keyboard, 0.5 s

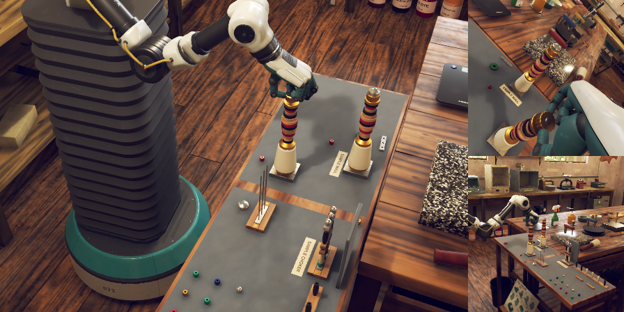R 141 804 1071, 0 100 1, 99 0 -15, 13, tips 17 27 106, 17 66 108, 7 44 69, -9 40 61, -21 40 55. Base. Camera 1895, 1 67 74, 100 -1 0

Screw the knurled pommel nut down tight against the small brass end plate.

> a1 f1 e59 x13 thumb 0 -2 1 index 0 2 1 middle 0 0 -4 ring -1 1 -4 little 0 0 -2
